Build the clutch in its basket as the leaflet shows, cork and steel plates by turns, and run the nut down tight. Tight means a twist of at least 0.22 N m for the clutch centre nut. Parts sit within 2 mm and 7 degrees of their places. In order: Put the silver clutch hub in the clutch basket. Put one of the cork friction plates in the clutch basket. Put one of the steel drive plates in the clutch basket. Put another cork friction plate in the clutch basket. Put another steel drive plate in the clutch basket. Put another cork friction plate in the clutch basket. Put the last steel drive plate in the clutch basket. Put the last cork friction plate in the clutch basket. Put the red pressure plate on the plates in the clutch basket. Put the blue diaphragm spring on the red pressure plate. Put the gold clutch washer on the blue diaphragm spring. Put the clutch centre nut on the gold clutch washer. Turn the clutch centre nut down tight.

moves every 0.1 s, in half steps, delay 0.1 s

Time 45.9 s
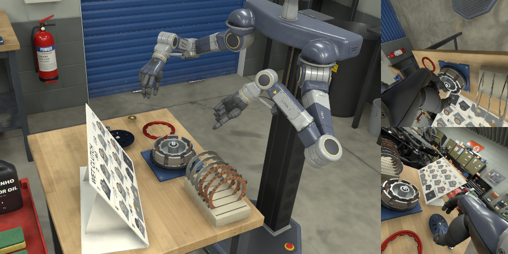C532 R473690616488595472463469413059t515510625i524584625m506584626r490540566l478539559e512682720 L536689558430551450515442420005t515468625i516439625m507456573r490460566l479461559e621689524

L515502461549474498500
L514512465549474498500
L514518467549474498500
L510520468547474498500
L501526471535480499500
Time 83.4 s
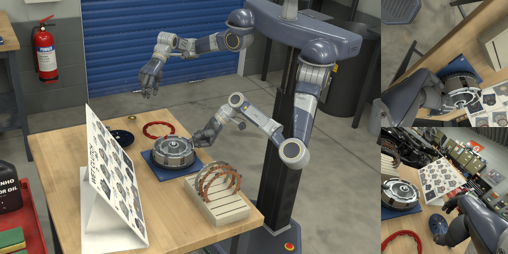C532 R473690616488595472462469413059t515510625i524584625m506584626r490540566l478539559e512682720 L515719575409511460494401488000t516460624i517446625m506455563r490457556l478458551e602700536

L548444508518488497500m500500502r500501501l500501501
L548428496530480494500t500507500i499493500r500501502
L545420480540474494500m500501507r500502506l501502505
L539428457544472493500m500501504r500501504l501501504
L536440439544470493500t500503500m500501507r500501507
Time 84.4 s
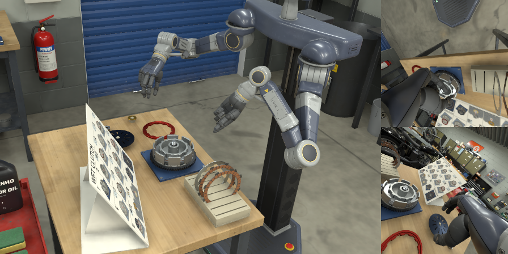C532 R473690616488595472463469413059t515510625i524584625m506584626r490540566l478539559e512682720 L536691557433551447501429430005t515468624i516439625m506456574r490460565l479461558e608697531

L527474421546470492500l500499501e566460469
L525484419544470493500e567468479
L523492420544470493500e564470484
L522498416544470493500e555476490
L521504414544470493500e535492499
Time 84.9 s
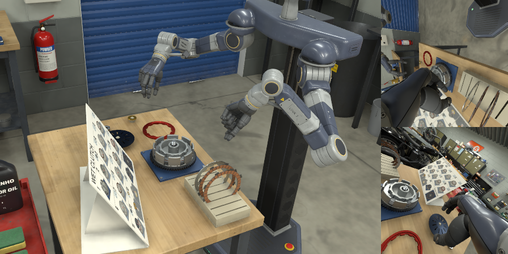C532 R473690615488595472463469413059t515510625i524584625m506584626r490540566l478539559e512682720 L544686535451576458521463409005t515468624i516439625m506456574r490460566l478461560e626686523

L519506415544472493500e517498502
L517506419542472493500e506496499
L511518437531478494500t500496499i500504499m500500499r500500499l501500499
L502528458518488497500t500499500i500501500m500500501r500500501l501500500
L495526481508494498500t500496499i500503499m499500500r500500499
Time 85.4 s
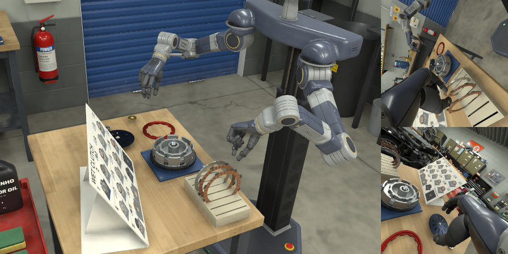C532 R473690615488595472462469413059t515510625i524584625m506584626r490540566l478539559e512682720 L549689514465591480543497410004t515467624i516440625m506456574r490460566l478461559e631685523

L495520495t500493498i501507498m500500497r500500498l500500498
L496510501t500502501i500498501m500501500r500501500l500500501
Lt500499500i500501500m500501500r500500501l500501500
Lt499505502i499495502m500500502l500500501
Lt500502501
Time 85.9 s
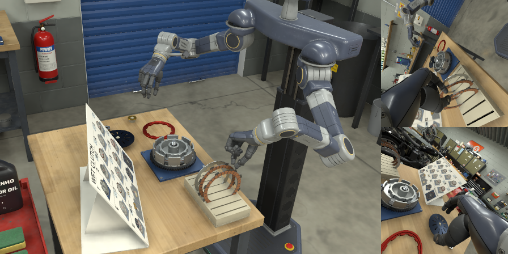C532 R473690615488595472463469413059t515510625i524584625m506584626r490540566l478539559e512682720 L548694511466593483545500411000t515464624i516442625m506457573r490460566l479461559e630687523

hold
Li500499500
hold
L501498504
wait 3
L498514499
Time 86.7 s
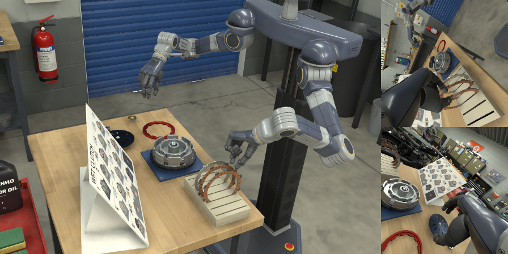C532 R473690615488595472463469413059t515510625i524584625m506584626r490540566l478539559e512682720 L548694512466592483545500411003t515467625i516440626m506456574r490460566l479461559e630687523

L493528496500500502500
L491532496
L491528496
L496516499
hold
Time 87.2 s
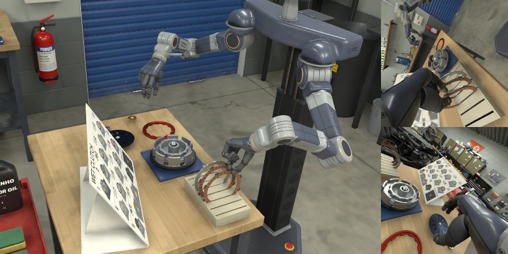C532 R473690615488595472463469413059t515510625i524584625m506584626r490540566l478539559e512682720 L545700511465592483545500411003t515467625i516440626m506456574r490460566l479461559e629690525

hold
Lt500495500i501505500
Lt500494500
Lt500494500i501506500
Lt500494500i500506500
Lt500495498i500505498
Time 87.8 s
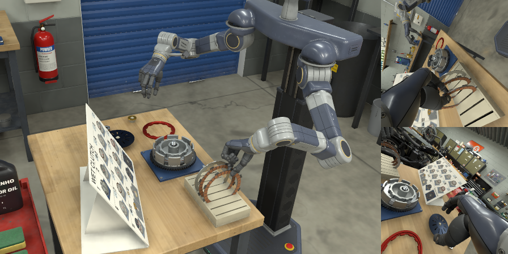C532 R473690615488595472463469413059t515510625i524584625m506584626r490540566l478539559e512682720 L545701511465592483545500411000t515462625i517444626m506456574r490460566l479461559e629690525

Lt501488495i502512495m500500498r500500498l500500498
Lt502480491i504519491m500500497r500500497
Lt502478491i504520491m500500497l501500497
Lt502479491m500500497r500500497
Li504520491m500500497r500500497l501499498
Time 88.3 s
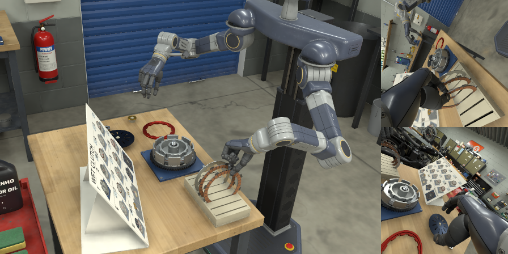C532 R473690615488595472462469413059t515510625i524584625m506584626r490540566l478539559e512682720 L545701511465592483545500411000t515459624i516447625m506456571r490460563l479461557e629690525

L502490501m500500497l501499498
L502480501m500500497r500500497l500500498
L500462502m500500497l500500498
L500448502496502501500e495466479
L503444503484510502500m500500497r500499497l500499498
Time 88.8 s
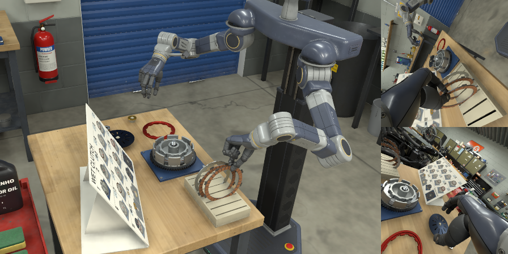C532 R473690615488595472463469413059t515510625i524584625m506584626r490540566l478539559e512682720 L545695511465592483545500411000t515459624i516446625m506456567r490460559l479460554e629688524

L506446507474516505500
L505450511465522507500
L507454513457526509500t503481492m500499498r499499499l500499499
L507456513455528509500
L504460515454528508500
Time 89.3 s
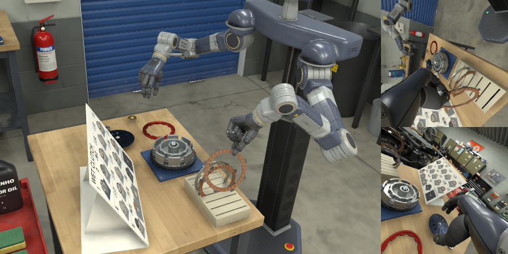C532 R473690615488595472463469413059t515510625i524584625m506584626r490540566l478539559e512682720 L546681512455581463529474408000t515459624i516446625m506455564r490459557l478459552e629679520

L497468528454528508500r500498499
L490480542455528509500e503488497
L480492559455528509500e498494499
L471502573454528508500e484496496
L467510581456528507500
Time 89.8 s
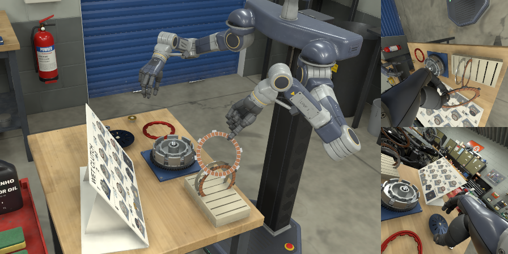C532 R473690615488595472463469413059t515510625i524584625m506584626r490540566l478539559e512682720 L542675522437557447509438422000t515459624i516447625m506455563r490457556l478458551e630675518

L465512581457528509500
L464518584457528509500
L464524584459526508500
L463534582463524507500
L461546580467522507500
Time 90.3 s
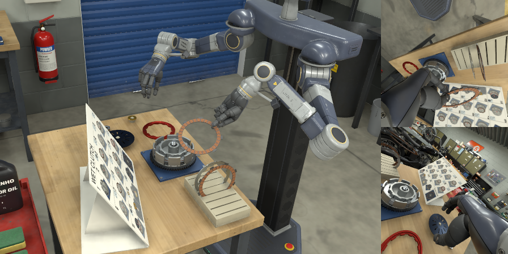C532 R473690615488595472462469413059t515510625i524584625m506584626r490540566l478539559e512682720 L531679544421530447499412453000t515459624i516447625m506455563r490457556l478458551e620674517

L459558581470520506500
L457564581472518505500
L458568579475516506500
L461570574477514506500
L470570559484510502500
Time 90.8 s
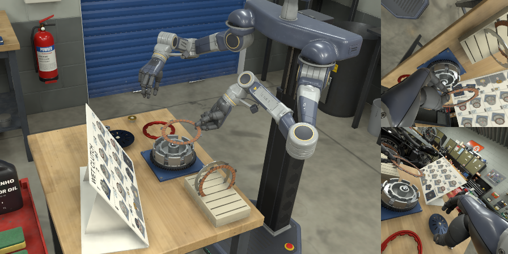C532 R473690616488595472462469413059t515510625i524584625m506584626r490540566l478539559e512682720 L518695566411512456498402478000t515459624i516447625m506455563r490457556l478458551e600677521

L480566542
L488550526498502500500
L495530514
L501514504
hold
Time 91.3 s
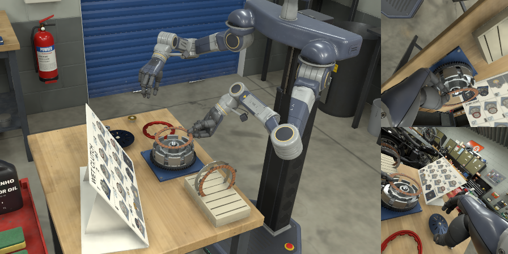C532 R473690616488595472462469413059t515510625i524584625m506584626r490540566l478539559e512682720 L513709575409508458498401484000t514459624i516447625m506455563r490457556l478458551e590683528

hold
hold
hold
L502498500
L501498498
hold
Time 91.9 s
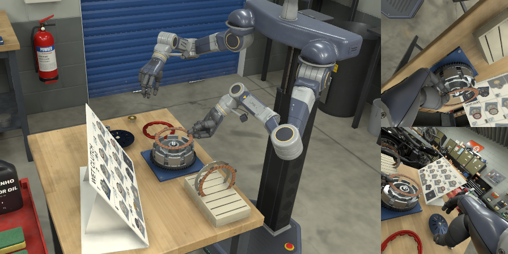C532 R473690616488595472462469413059t515510625i524584625m506584626r490540566l478539559e512682720 L513709575409509459498401484000t514459624i516447625m506455563r490457556l478458551e591683528

hold
hold
L503510497501500498500
L503522497500502494500
L503522497t504481492
L502514500
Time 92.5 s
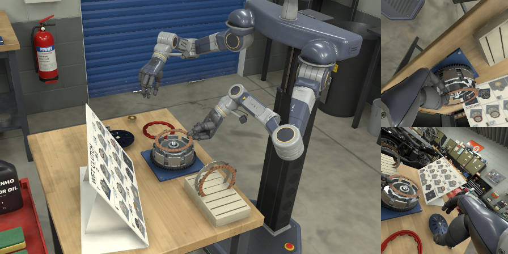C532 R473690616488595472462469413059t515510625i524584625m506584626r490540566l478539559e512682720 L513711574409511459495401484000t514459624i516447625m506455563r490457556l478458551e592683528

L502506501
hold
hold
L504506501500500498500
L505514503499502496500
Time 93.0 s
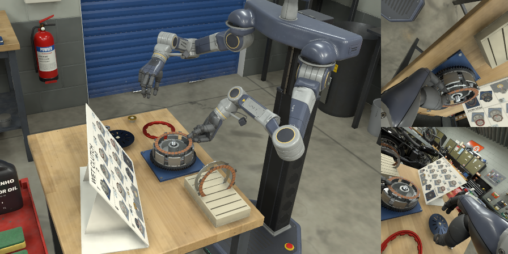C532 R473690616488595472462469413059t515510625i524584625m506584626r490540566l478539559e512682720 L513713574409512459495401484000t515459624i516447625m506455563r490457556l478458551e592684528

L502516501
L502514500500500502500
L502516500
L502518500499500502500
L502512500
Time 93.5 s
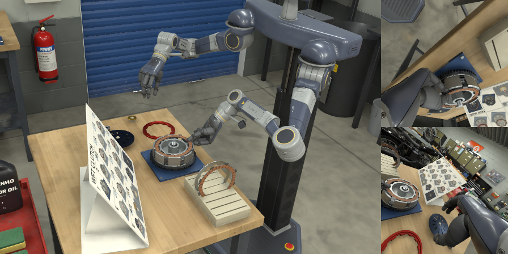C532 R473690616488595472462469413059t515510625i524584625m506584626r490540566l478539559e512682720 L513718575409512460494401484000t515459624i516447625m506455563r490457556l478458551e593685528

hold
hold
Lt502490496i502510496
L504496499t500499500i500499500
L518496506t500501500i500498500
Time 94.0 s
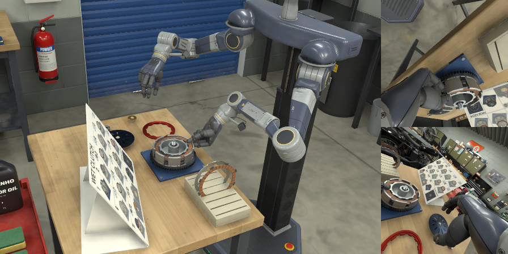C532 R473690616488595472463469413059t515510625i524584625m506584626r490540566l478539559e512682720 L513719575409511460494401485000t515460624i517447625m506455563r490457556l478458551e593686528

L532492512502498500500i500499500
L545468515510494499500t500501500i500499500
L550442510521488501500t500500499i500501500
L548426494533482500500t500506500i499494500m500500502r500501502l500501501
L544420478541478500500m500500504r500500504l500500503
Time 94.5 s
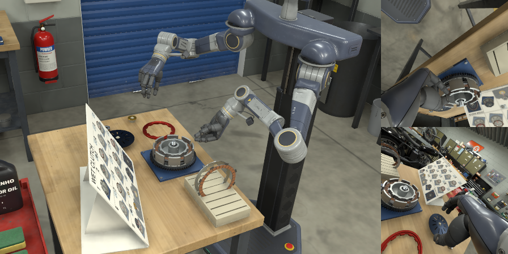C532 R473690616488595472462469413059t515510625i524584625m506584626r490540566l478539559e512682720 L522712577411515457495403476000t515461624i517445625m506455563r490457556l478458551e595687528

L537426460545474499500m500501504r500501504l500501504
L532436446549474500500m500501507r500502506
L530442441549474500500m500500504r500502505l501502504
L530446439548472500500i500499500m500499504r500500503
L529456437548472500500m500500502r500500502l501501503
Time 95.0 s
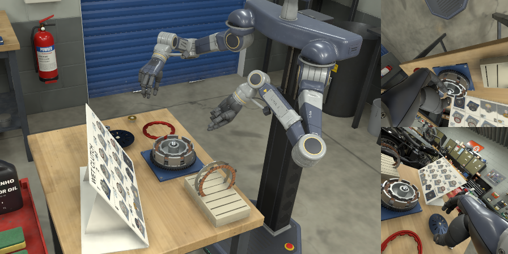C532 R473690616488595472463469413059t515510625i524584625m506584626r490540566l478539559e512682720 L532695566422537449503422437004t515467624i516439625m507456570r490459563l478460556e611689525

L529468437549474500500m500500502r500500502
L529480437549474500500t500501500l500500502
L529492435547474498500m500500502
L531504434547474498500
L531512434547474498500
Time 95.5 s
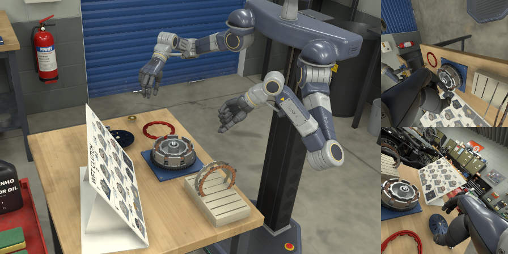C532 R473690616488595472463469413059t515510625i524584625m506584626r490540566l478539559e512682720 L540688549435561454522458412005t515468624i516439625m507456573r490459566l479461559e627696529

L530518432549472498500m500501501
L528520433547474498500
L515526447535480499500t501495499i500504499m500500499r500500499l500500499
L501532463520488499500t501500500i499500500m499500500r500501500l501500500
L493528479510494499500t500496499i500504499m500500499l500500499
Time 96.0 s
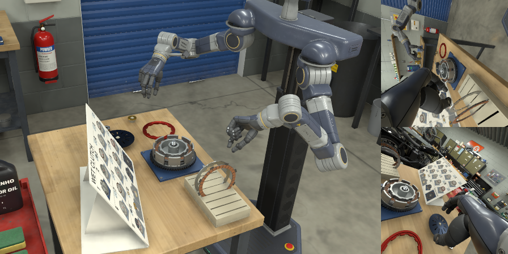C532 R473690615488595472463469413059t515510625i524584625m506584626r490540566l478539559e512682720 L547693533444577469541494409005t515468624i516439625m507457575r490459566l478461560e634704539

L489518490t501492498i501507498m500500497r500500498l500500498
L493508498t501489497i502510497r500500497l501500497
Lt500504501i500496501m500500501r500500501l500500501
Lt499507502i499493502
Lr500500502l500500502
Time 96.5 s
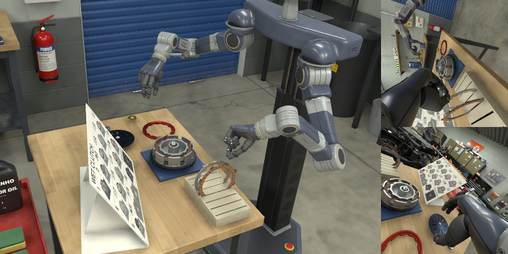C532 R473690615488595472462469413059t515510625i524584625m506584626r490540566l478539559e512682720 L545699529446579473545500411000t516460622i517446623m506456572r490460564l479461557e634706540

hold
hold
hold
L501500504
hold
L502498501
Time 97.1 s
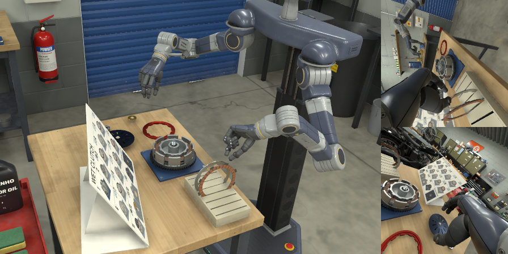C532 R473690615488595472463469413059t515510625i524584625m506584626r490540566l478539559e512682720 L545699529446579473545500411003t515466624i516440625m506456574r490460566l479461559e634706540

hold
hold
L493512498
L486524493e499502504
L483526492
L485522491
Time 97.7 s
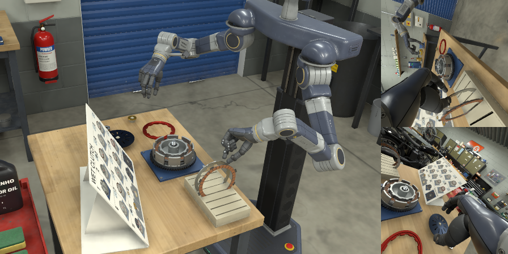C532 R473690615488595472463469413059t515510625i524584625m506584626r490540566l478539559e512682720 L543702528446579473545500411003t515466624i516440625m506456574r490460566l479461559e634706541

L493514496
hold
hold
Lt500496500i500503500
Lt500495500i500504500
Lt500495500
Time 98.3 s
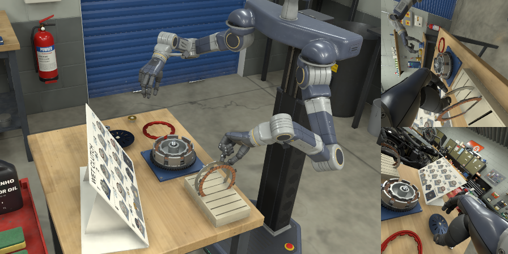C532 R473690615488595472462469413059t515510625i524584625m506584626r490540566l478539559e512682720 L541705527446579473545500411003t515466624i516440625m506456574r490460566l479461559e633707542

Lt500495500i500504500
Lt500496500i500504500
Lt500496500i500504500
Lt500499500i500502500
Lt501491497i501508497m500500499r500500499l500500499
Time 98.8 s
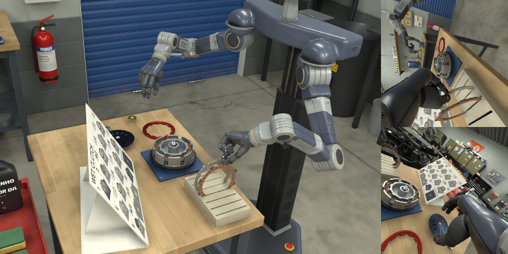C532 R473690615488595472463469413059t515510625i524584625m506584626r490540566l478539559e512682720 L541705527446579473545500411000t515460625i516445626m506456574r490460566l479461559e633707542

Lt502483493i503516493m500500497r500500497l500500497
Lt503478490i504520490l501500497
Lt502480491m500500497r500500497
L500496502t502480491i504520491m500500497r500500497l501499498
L500490502m500500497l500500498
L502480501m500500497r500500497l500500498
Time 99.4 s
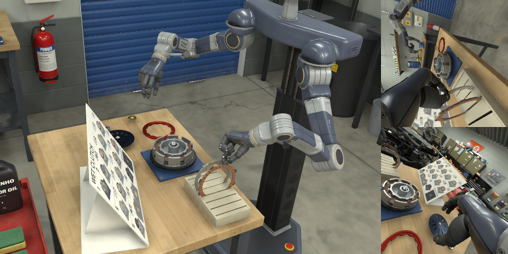C532 R473690615488595472462469413059t515510625i524584625m506584626r490540566l478539559e512682720 L541704527446579473545500411000t515458624i516447625m506456570r490460562l479461556e633707541

L502464501498500500500m500500497r500500497l500500498
L501450504494502501500
L499450513484508502500m500500497r500499498l500499498
L496458524472514505500
L493466529463518507500
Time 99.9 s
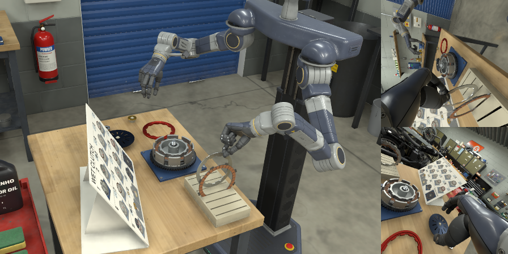C532 R473690615488595472463469413059t515510625i524584625m506584626r490540566l478539559e512682720 L541695528444577470543495410000t515458624i516447625m507456566r490460558l479460553e631702536

L492472535456522507500m500499498r499499499l500499499
L491478539453522508500e496482483
L488484542453522508500
L481492548453524508500r500499499l500499499
L475500554453524508500
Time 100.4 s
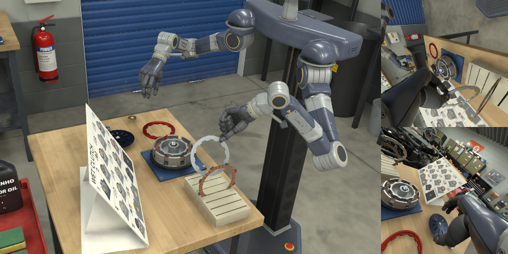C532 R473690616488595472462469413059t515510625i524584625m506584626r490540566l478539559e512682720 L537687536433558454527461412000t515458624i516447625m507455563r490459557l478459551e630698531

L468510560453524508500
L465518567453524508500
L462522570453524508500
L462522570453522508500
L464522567453522508500
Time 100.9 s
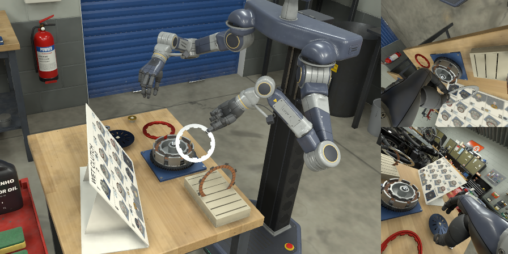C532 R473690615488595472462469413059t515510625i524584625m506584626r490540566l478539559e512682720 L527690553418530451513426434000t515458624i516447625m507455563r490458556l478458551e622697530

L463524565453524508500
L465532558454524508500
L469544549456522507500
L476556537460518506500
L484560527467516507500
